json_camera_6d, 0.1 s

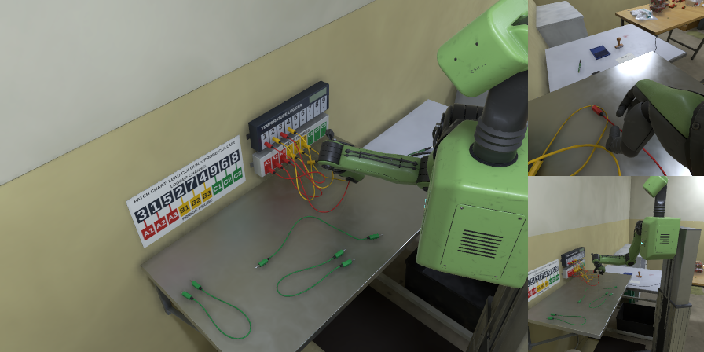R 269 -8 1473, -14 27 95, 99 13 10, 10, tips 17 29 107, 18 64 108, 7 44 74, -10 40 66. Base. Camera 1030, -8 -76 -65
{"arm": {"position": [0.269, -0.008, 1.473], "rotation": [0.096, -0.953, 0.287, 0.986, 0.130, 0.103], "gripper": 0.010, "thumb": [0.017, 0.029, 0.107], "index": [0.018, 0.064, 0.108], "middle": [0.007, 0.044, 0.074], "ring": [-0.010, 0.040, 0.066]}, "base": [0.000, 0.000, 0.000]}

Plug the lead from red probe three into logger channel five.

{"arm": {"position": [0.281, -0.015, 1.506], "rotation": [0.161, -0.939, 0.303, 0.987, 0.154, -0.046], "gripper": 0.010, "thumb": [0.017, 0.029, 0.106], "index": [0.018, 0.064, 0.108], "middle": [0.007, 0.044, 0.073], "ring": [-0.010, 0.040, 0.066]}, "base": [0.000, 0.000, 0.000]}
